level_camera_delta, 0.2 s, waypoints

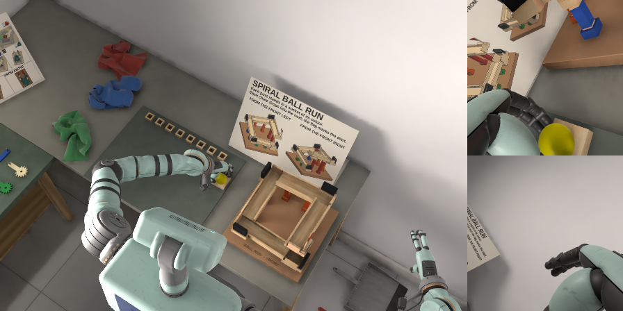R 486 1367 476, 2 82 58, 2 -58 82, 81, tips 13 -10 103, 18 89 104, 3 90 105. L -34 1744 887, 0 100 0, -88 0 -48, 44, tips 13 -10 105, 18 -67 105, 3 -67 105. Base. Camera 2501, 1 87 49, 100 -1 0

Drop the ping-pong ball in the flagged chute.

R500500500500500500500t500500500i500500500m500500500 L500504500500501500487t500494500i500508500m500508500 B500499501
